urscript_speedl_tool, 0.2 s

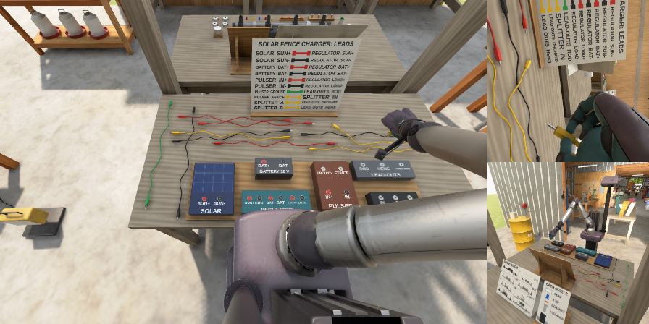R 536 580 432, 63 75 20, -33 3 94, 0, tips 19 35 106, 19 56 107, 6 45 63, -10 43 56, -22 41 51. Base. Head 0 62. Camera 1643, 0 88 47, 100 0 0

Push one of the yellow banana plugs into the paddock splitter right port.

speedl(in_tool([0.058, -0.136, 0.212, -0.08, -0.43, -0.08]), a=5)
rq_move(254)
set_thumb([0.000, 0.000, 0.000])
set_index([0.000, 0.000, 0.000])
set_middle([0.000, 0.000, 0.000])
set_ring([0.000, 0.000, 0.000])
set_little([0.000, 0.000, 0.000])
set_base([0.000, 0.000, 0.00])
set_head([0.00, 0.00])
